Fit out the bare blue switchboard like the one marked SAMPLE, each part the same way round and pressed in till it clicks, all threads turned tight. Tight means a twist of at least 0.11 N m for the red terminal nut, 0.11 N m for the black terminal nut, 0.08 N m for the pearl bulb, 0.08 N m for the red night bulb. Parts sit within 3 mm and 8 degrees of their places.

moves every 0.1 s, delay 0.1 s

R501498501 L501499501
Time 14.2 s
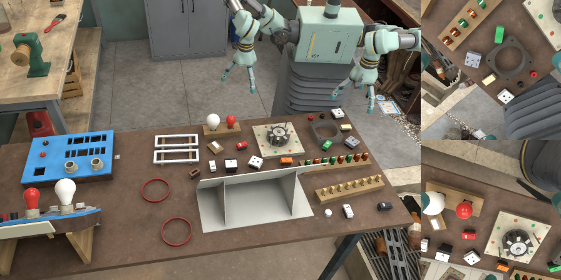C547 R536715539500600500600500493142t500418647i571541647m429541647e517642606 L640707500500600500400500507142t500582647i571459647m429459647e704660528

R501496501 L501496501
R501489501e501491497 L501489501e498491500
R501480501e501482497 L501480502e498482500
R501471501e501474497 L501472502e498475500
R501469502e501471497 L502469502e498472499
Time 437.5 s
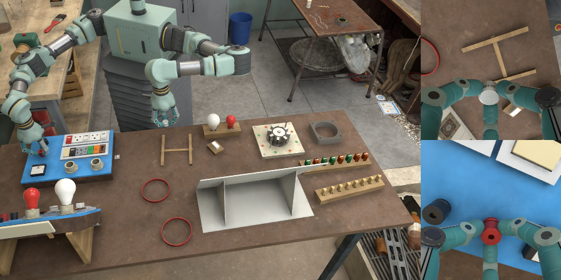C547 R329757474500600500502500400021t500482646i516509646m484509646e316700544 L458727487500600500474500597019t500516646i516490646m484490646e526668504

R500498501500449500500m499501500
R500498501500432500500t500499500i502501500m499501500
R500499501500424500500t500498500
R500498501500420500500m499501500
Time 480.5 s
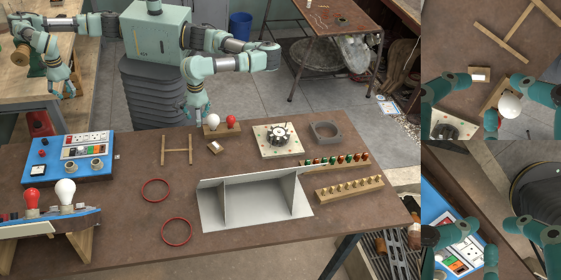C547 R358727525500600500582500557032t500476647i521512646m479512646e310676575 L499725491502600501405501532050t500533647i529484647m472484646e564670518

B480564556
B480566558
B480566558
B479564557
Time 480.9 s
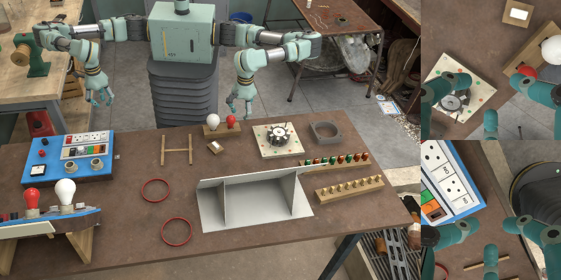C547 R401727513500600500572500570032t500476647i521512646m479512646e345676556 L546725504501600501401501516050t500533647i529484647m472484646e605670541

B481561554
B483556549
B485549543
B487541536
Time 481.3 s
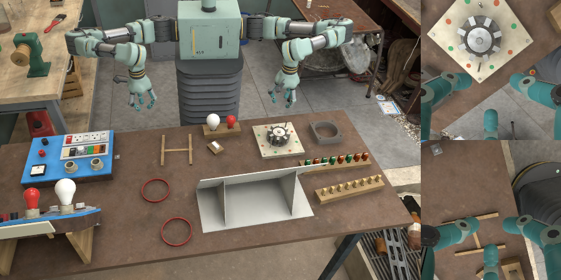C547 R441726510499600500561500580032t500476647i521512646m479512646e379676543 L585726522500600501400500502050t500533647i529484647m472484646e637670566

B491532529
B494522520
R497500500500500499500 B497511510
hold
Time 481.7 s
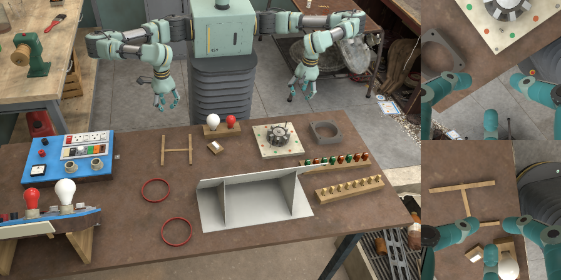C547 R457727510499600500556500583032t500476647i521512646m479512646e393676540 L600726531500600501400500495050t500533647i529484647m472484646e650670578

hold
hold
hold
hold
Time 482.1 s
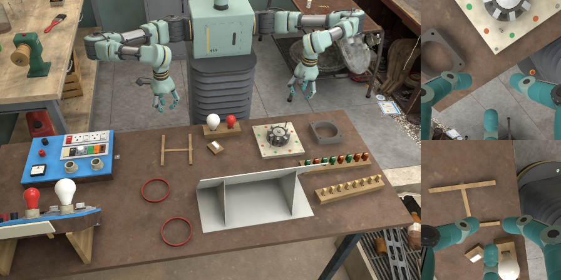C547 R456727510500600500556500583032t500476647i521512646m479512646e393676540 L599725530501600501400501495050t500533647i529484647m472484646e650670579

hold
hold
hold
R501500500t500499500i501500500m499500500
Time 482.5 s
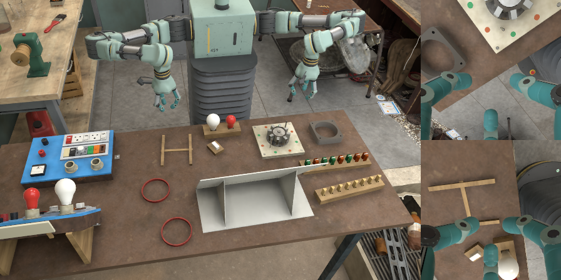C547 R456727510500600500556500583032t500476647i521512646m479512646e393676540 L600725531501600501400501495050t500533647i529484647m472484646e650670579

R514506497500498500500t500498500i502501500m498501500
R530514493500496500500
R549523487500493500500
R564530483500491500500
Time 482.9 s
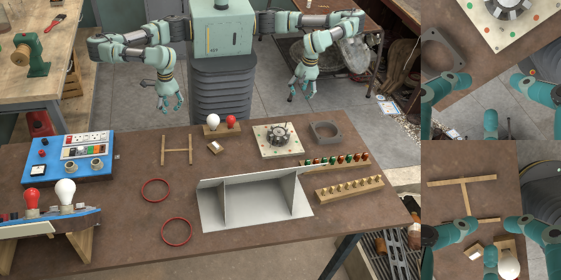C547 R463730508500600500553500585036t500474647i522513646m477513646e398677534 L599725531501600501400501495050t500533647i529484647m472484646e650670579

R573535480500489500500
R576537480500489500500
R576538480499489500500
R574538481499489499500
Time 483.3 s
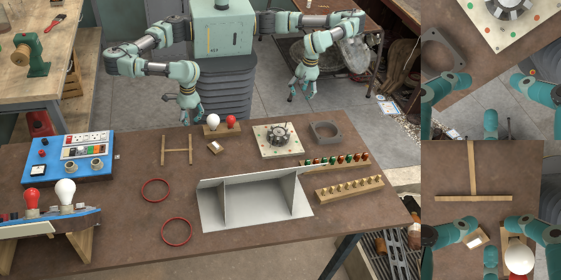C547 R486742501499600501543500590036t500474647i523513646m477513647e418682519 L600725530501600501400501495050t500533647i529484647m472484646e650670579

R566540483499489499500
R556542486499490499500
R537541491499493499500
R520536496
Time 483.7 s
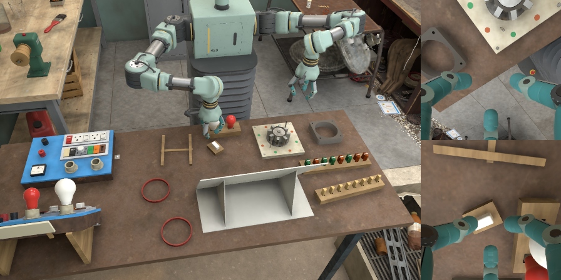C547 R504754496500600501533500594036t500474647i523513646m477513647e436690511 L600725531501600501400501495050t500533647i529484647m472484646e650670579

R507524498499498499500
R501513500
hold
hold
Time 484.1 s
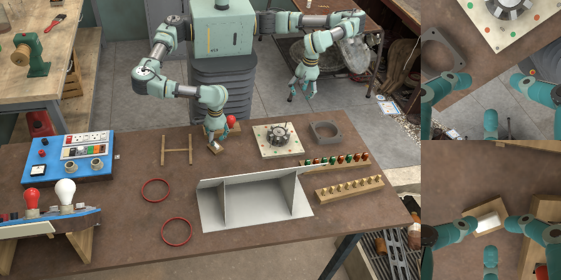C547 R506761495500600500531500595036t500474647i523513646m477513647e438694511 L599725531501600501400501495050t500533647i529484647m472484646e650670579

R500499501500500500500
hold
hold
R498501502500506500500t500502500i498499500m502499500
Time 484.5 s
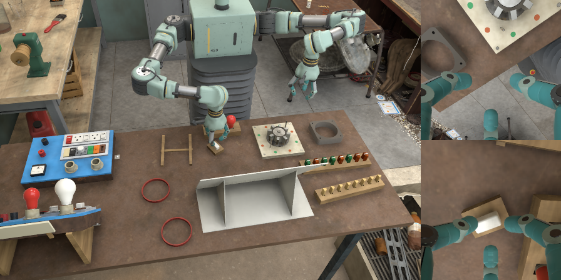C547 R507761495500600500531500595036t500474647i523513646m477513647e438694511 L600725531501600501400501495050t500533647i529484647m472484646e650670579

R498504503500511500500t500504499i496498499m505498499
R498510503500511500500t500501500i498499500m502499500
R498515502
R498517501
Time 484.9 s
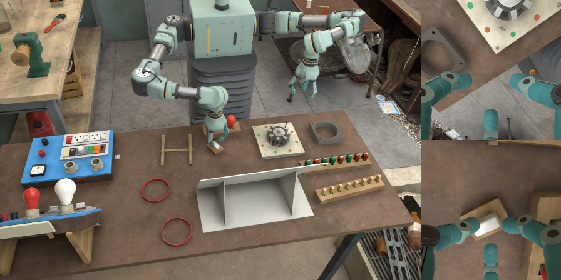C547 R506764496500600500540500592031t500476647i520512646m480512646e438697511 L600725531501600501400501495050t500533647i529484647m472484646e650670579

R499516501
R499510501
hold
R499501501
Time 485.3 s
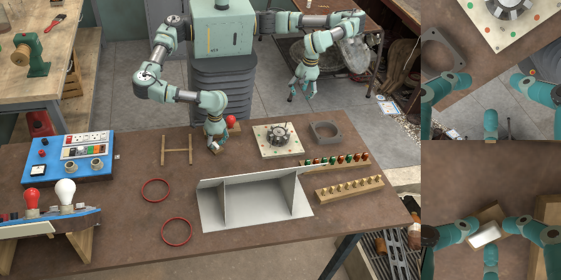C547 R506768496500600500541500591031t500476647i520512646m480512646e438699511 L600725531501600501400501495050t500533647i529484647m472484646e650670579

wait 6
R498498501
hold
hold
hold
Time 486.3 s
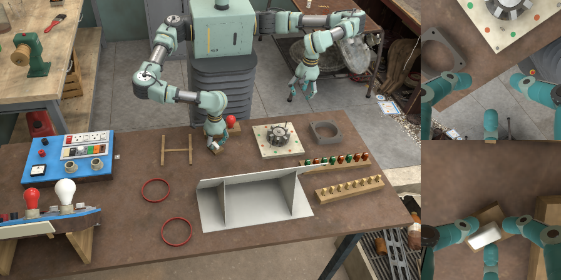C547 R506768496500600500541500591031t500476647i520512646m480512646e438699511 L600725531501600501400501495050t500533647i529484647m472484646e650670579

Rt500504500i497498500m503498500
Rt500505500m504498500
Rt500505500i496498500m504498500
Rt500505500i496498500m504498500
Rt500505500m504497500
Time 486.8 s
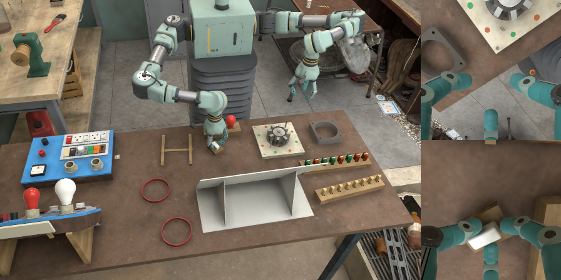C547 R506768496500600500541500591023t500481647i517510646m483510647e438699511 L600725531501600501400501495050t500533647i529484647m472484646e650670579

Rt500505500i496498500m504497500
Rt500500499m499500500
Rt500502499i500499500m502498499
Rt500507497i495497497m508495496
Rt500511496i491494495m513492494
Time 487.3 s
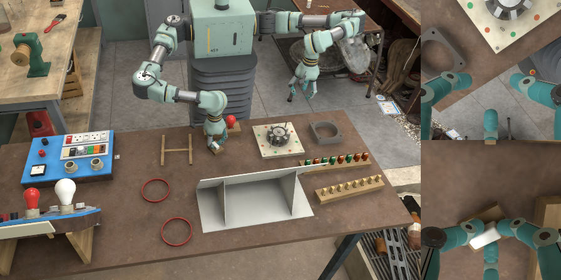C547 R506768496500600500541500591019t500483647i515508646m484509647e438699511 L600725531501600501400501495050t500533647i529484647m472484646e650670579

R499498501500501500500t500511495i489494494m513492493
R499491501500502500500m512491493
R499480501500503500500
R497464500500505500500t500508497i492496496m510492495
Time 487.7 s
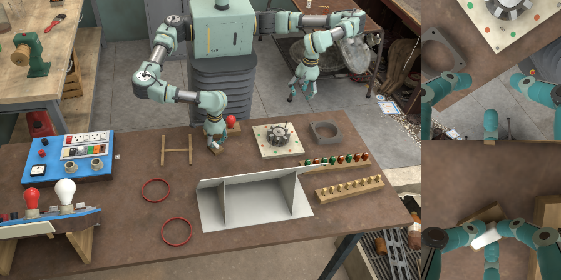C547 R506766496500600500543500591016t500484647i514508646m486510647e438698511 L600725531501600501400501495050t500533647i529484647m472484646e650670579

R492453500500507500500
R475451498500508500500
R457458497500508500500
R439471495500508500500
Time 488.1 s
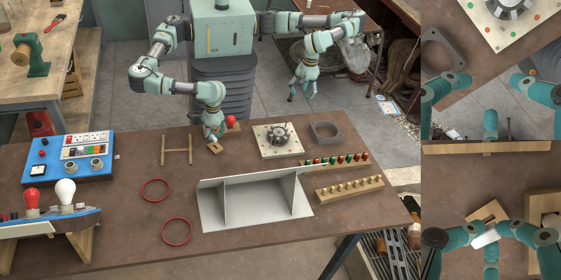C547 R500752495500600500549500587017t500484647i514508646m485509647e432690512 L600725531501600501400501495050t500533647i529484647m472484646e650670579

R427482494500508500500
R420490493500508500500
R418494492500508500500
R418495492500508500500
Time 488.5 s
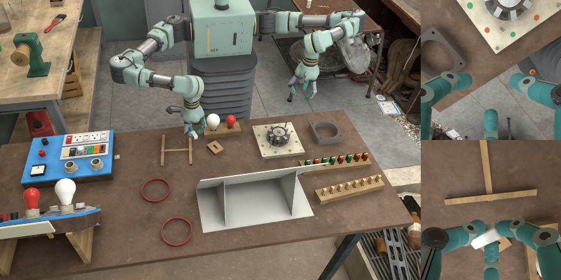C547 R477748493500600500557500582017t500484647i514508646m485509647e413687521 L599725531501600501400501495050t500533647i529484647m472484646e650670579

R418495492500508500500
R418496493500508500500
R417496493500508500500
R417497493500508501500
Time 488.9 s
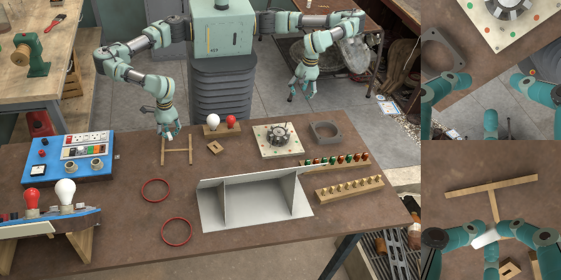C547 R452747490501600500563500577017t500484647i514508646m485509647e397686534 L599725531501600501400501495050t500533647i529484647m472484646e650670579

R418496493500508501500m510491494
R418496493500508501500
R418496493500508500500
R418496493500508500500
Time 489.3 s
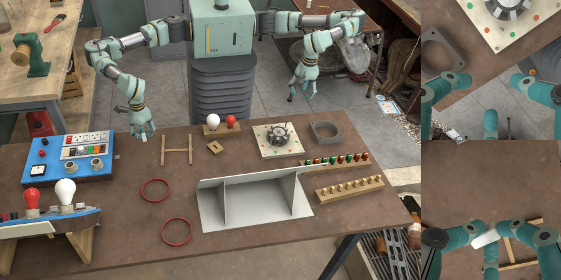C547 R427746487500600500570500572017t500484647i513508646m485509647e387686546 L599725531501600501400501495050t500533647i529484647m472484646e650670579

R418496493500508500500
R420496493500508501500
R424499493500508501500t500509495
R436506495500506501500t500510495i492495496m511491493
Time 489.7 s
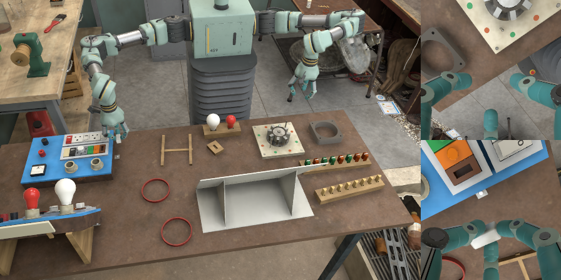C547 R402746485501600500576499565017t500484647i513508646m485509647e382686553 L599725531501600501400501495050t500533647i529484647m472484646e650670579

R450514497500504501500t500511495i490494495m513490492
R469518499t500512494i489494494m514489491e500504500
R484517500e501504499
R494511500e502501498
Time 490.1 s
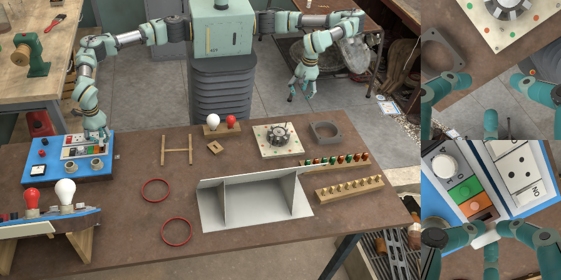C547 R389751484500600501578499563016t500484647i513508646m485509647e381688554 L599725530501600501400501495050t500533647i529484647m472484646e650670579

Rm513489492
hold
hold
hold
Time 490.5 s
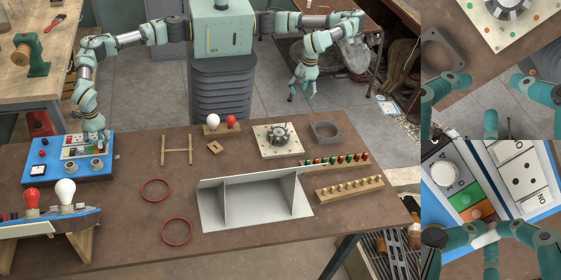C547 R388753484500600500578500563016t500484646i513508645m485509647e381688554 L599725530501600501400501495050t500533647i529484647m472484646e650670579

hold
hold
hold
R502498501
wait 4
R502499502497501500500
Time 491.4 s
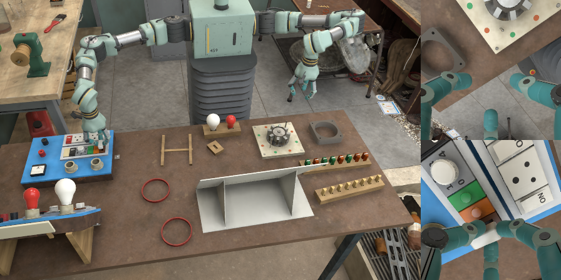C547 R389753484500600501578500563016t500484646i513508645m485509647e381688554 L599725530501600501400501495050t500533647i529484647m472484646e650670579

R502500502495501500500
R502501502494501500500
R501502502
R501501502497501500500
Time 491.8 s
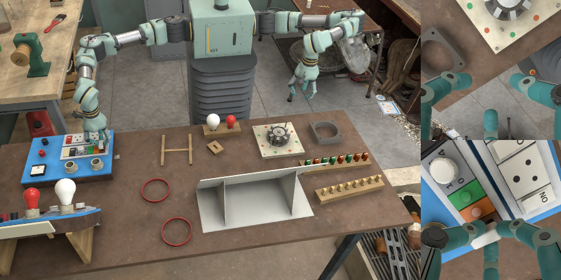C547 R389753484500600496578503562016t500484646i513508645m485509647e380688556 L599725531501600501400501495050t500533647i529484647m472484646e650670579

hold
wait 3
R500499501
R500500501501499501500
R500501501
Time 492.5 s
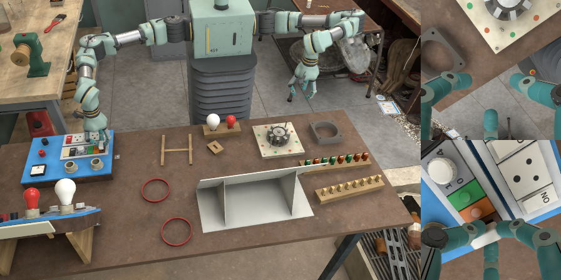C547 R389754484500600494579504561016t500484646i513508645m485509647e379689557 L599725531501600501400501495050t500533647i529484647m472484646e650670579

R501502501
R501503501
R501503501t499511495i490494495
R501503501
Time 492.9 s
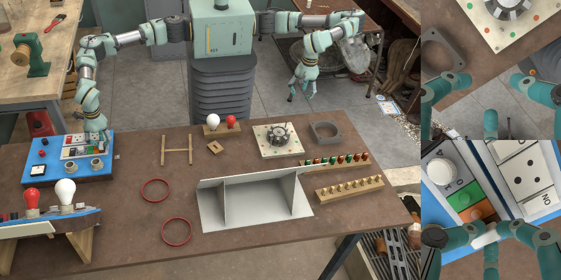C547 R389755484499600495578504562016t500484646i513508645m485509647e380689557 L599725530501600501400501495050t500533647i529484647m472484646e650670579

R500503501
R500503501
hold
hold
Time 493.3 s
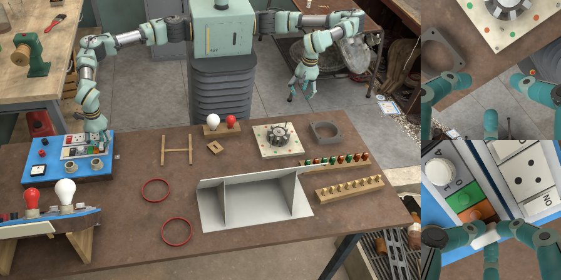C547 R389755484499600495578504562016t500484646i513508646m485509647e380689556 L599725531501600501400501495050t500533647i529484647m472484646e650670578

R500502501500500500500t499514493i487492493m517486489
Rt499521489i478487486m525482482
R500504501t499523487i476485483m527480479
R500506501t499523487
R501508501t499523486m527480478
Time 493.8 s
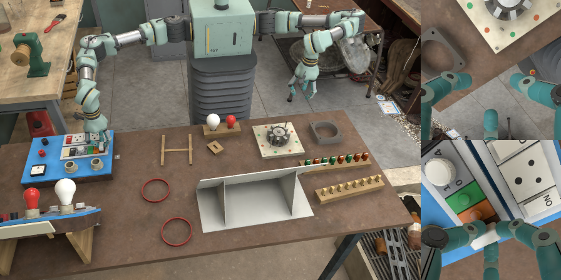C547 R389756484499600495578504562015t500485646i512507645m486509646e380689557 L599725531501600501400501495050t500533647i529484647m472484646e650670578

R501511501t499523487m527480479
R500512501
R500512500
R500511500t500523487i475486482m528483480
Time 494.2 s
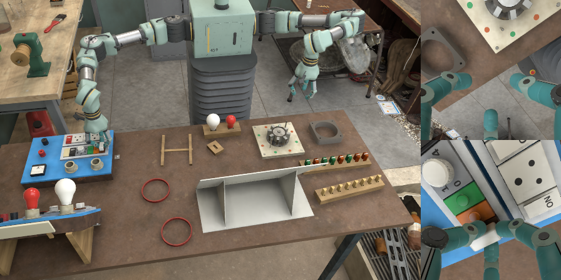C547 R389757484499600494578505562014t500485646i512507645m486509646e380690556 L599725531501600501400501495050t500533647i529484647m472484646e650670578

hold
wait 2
R501505501t500517491i481489488m521487487
R501501501t500506497i493496496m508495496
R500500501t500499500i501500500m499500500
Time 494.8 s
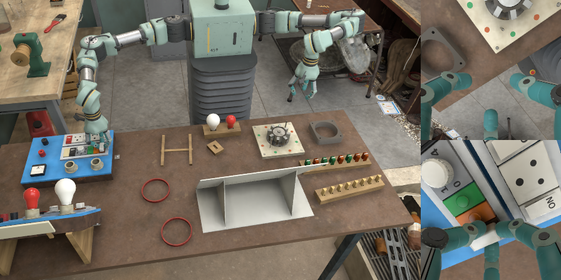C547 R389757484499600495579504562015t500485646i513507645m486509646e380690556 L599725531501600501400501495050t500533647i529484647m472484646e650670578

R500499501t500498500i501501500m498501500
Rt500497500i502501500m497501500
R501498501t500495501i503501500m497501500
R501494501t500495501i502501500
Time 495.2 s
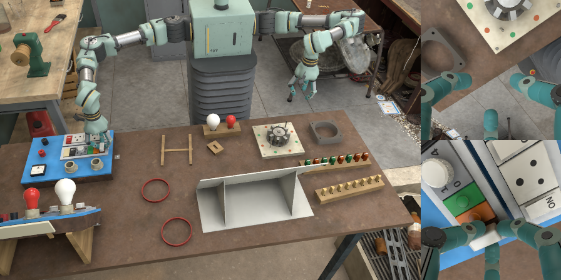C547 R389757484499600495578504562020t500484645i515509645m483511646e380690556 L599725530501600501400501495050t500533647i529484647m472484646e650670578

R501490501501500500500t500495501
R500485499503500499500t500495501
R501483498504500499500i501501500
R501485495504500499500i502501501m499500500
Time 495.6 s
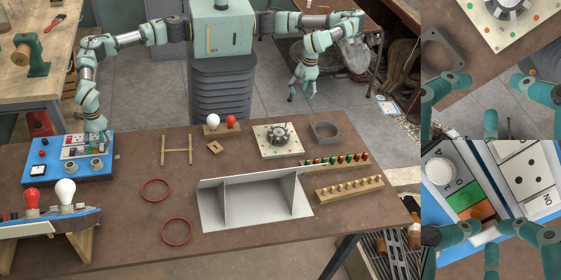C547 R389754483500600497578502562025t500478646i516509645m482512646e381689555 L599725530501600501400501495050t500533647i529484647m472484646e650670579

R502489494503500500500
R502493494502500500500i502501501
R502496497
hold
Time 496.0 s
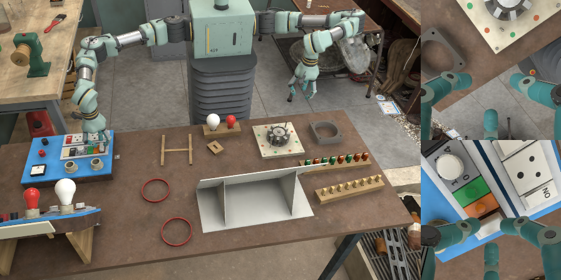C547 R389752482500600500579500562028t500478646i518511646m481512646e382688552 L599725530501600501400501495050t500533647i529484647m472484646e650670579

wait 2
Rt500504500i497499500m503498500
Rt500505500i497498500m503497500
Ri497498500m503497500
Rt500505500i497498500m504497500
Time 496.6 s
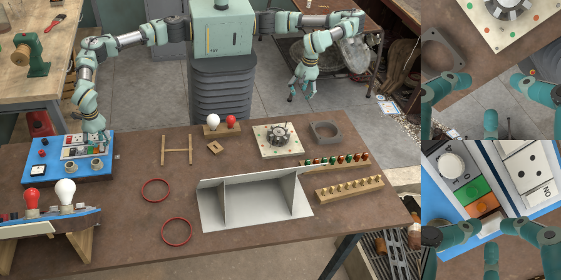C547 R389752481500600500578500562022t500482646i516510646m483510646e383688552 L599725531501600501400501495050t500533647i529484647m472484646e650670579

Rt500505500i497498500m504498500
Ri497498500m504498500
Rt500505500i496498500m504498500
Rt500505500i496498500m504498500
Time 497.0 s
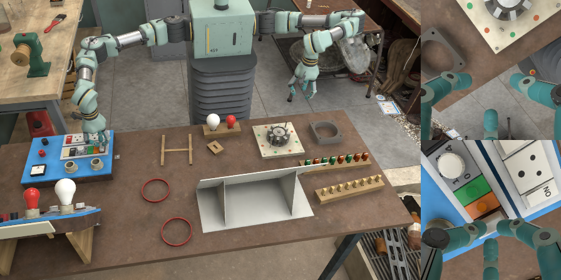C547 R389752481500600500578500562013t500487646i513508646m487507647e383688552 L599725531501600501400501495050t500533647i529484647m472484646e650670579

Rt500505500i496498500m504498500
Rt500505500i496498500m504497500
Rt500505500i496498500m504497500
Ri496498500m505497500
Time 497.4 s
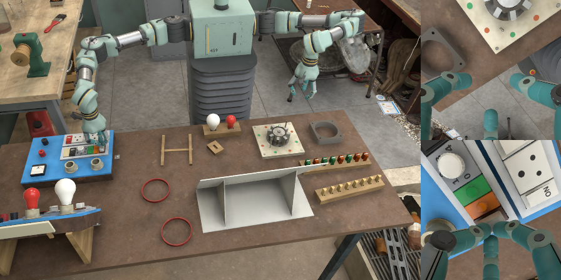C547 R389752481500600500578500562002t500493647i509505646m492505647e383688552 L599725530501600501400501495050t500533647i529484647m472484646e650670579

Ri496497500
R500501501i499499499m502498498
R500504502t500506497i495496497m506496496
R500507502m507496496
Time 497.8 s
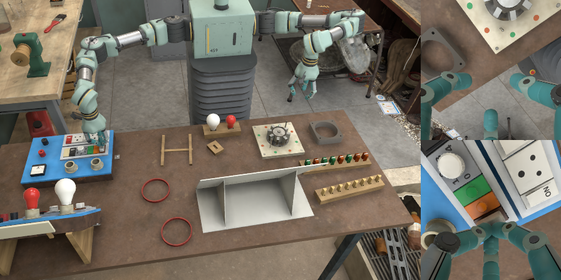C547 R389752481500600500578500562000t500493648i508505647m493504648e383688552 L599725531501600501400501495050t500533647i529484647m472484646e650670579

R501509502i495497497
R501509501m506496497
R501511501t500513493i485491490m516490490
R500514501t500521487i476486481m525485480
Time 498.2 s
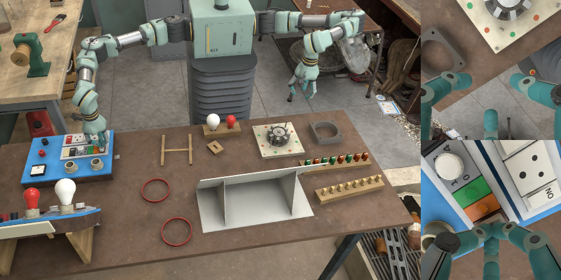C547 R389753482500600499579500562000t500494647i507505647m494504647e383688552 L599725531501600501400501495050t500533647i529484647m472484646e650670578

R500515502t500525484i472483476m529482475
R500515502t500524484
Rm528482476
hold
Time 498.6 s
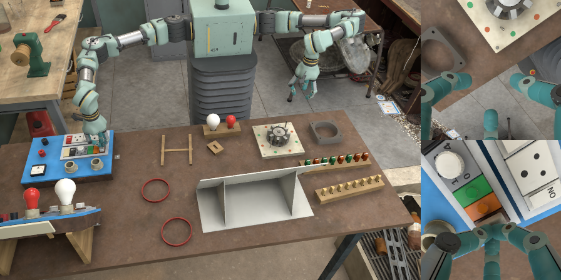C547 R390753481500600499579501562000t500496646i506504646m495505646e383689551 L600725531501600501400501495050t500533647i529484647m472484646e650670578

Ri473484477
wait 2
R499506503502492500500t500518487i477486481m523485480
R502498504502484500500t500499496i495496493m505495493
R516489507502474500500t500477500i517509500m482509500
R534481512501466499500t500475501i526514501m474514501
